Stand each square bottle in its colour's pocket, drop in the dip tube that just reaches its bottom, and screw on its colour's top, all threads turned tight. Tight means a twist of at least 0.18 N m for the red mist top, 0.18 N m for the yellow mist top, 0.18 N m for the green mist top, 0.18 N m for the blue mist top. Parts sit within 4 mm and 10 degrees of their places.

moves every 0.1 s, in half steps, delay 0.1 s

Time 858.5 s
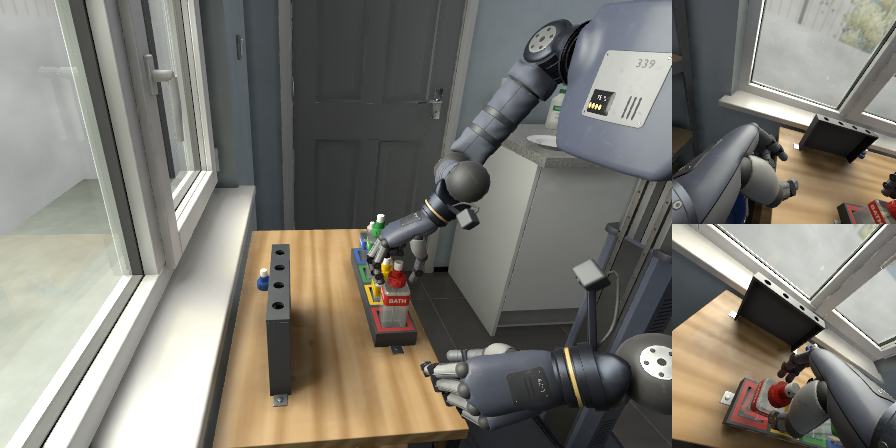C526 R533604407500600500400500506049t513515624i524578625m506579626r490539561l479540556e576575482 L538596343464557574590500544016t515475624i515431625m506457574r490460566l478461560e645534295

R483440512493500502500t501501500r500500502l500500502
R457452532485506503500r500500502e482486536
R431474553478512506500t501500500l500500501
R416496562472512506500r500501501l500500501
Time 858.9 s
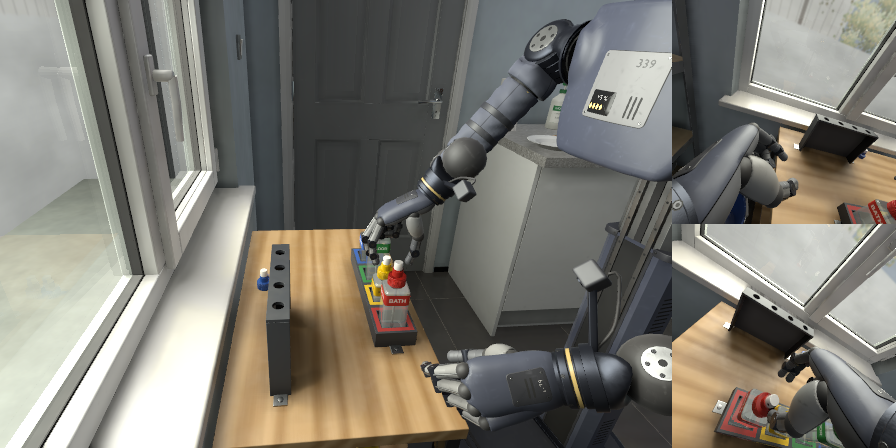C526 R526593411498600492400498509048t514515624i524578625m506578625r490539564l478540558e573572489 L538596343464557574590500544016t515475624i515431625m506457574r490460566l478461560e645534295

R414512565469514507500r500501501
R413514566471514508500r500501501l501499501
R412514564470514509500e513492558
R412514564470516509500
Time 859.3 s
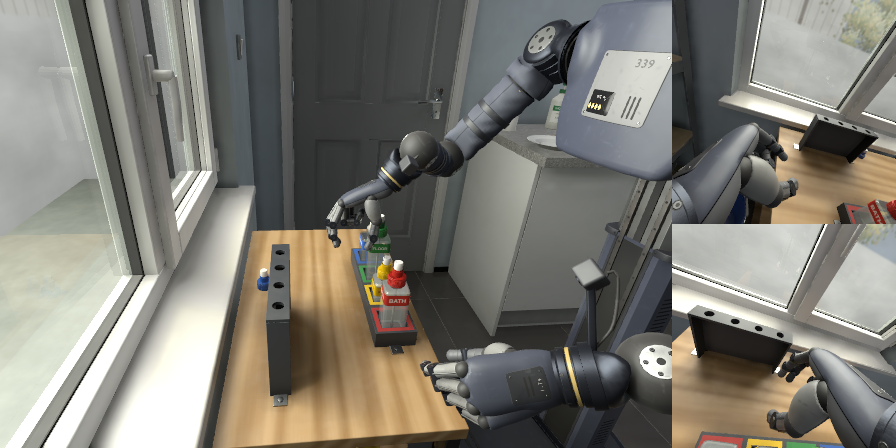C526 R507595425491595471402496520048t515515624i524578625m506578625r490540565l479539559e576571503 L538595343464557574590500544016t515475624i515431625m506457574r490460566l478461560e645534295

R411516565471516508500
R412516564471514508500
R412516564470514509500
R415518563468514508500
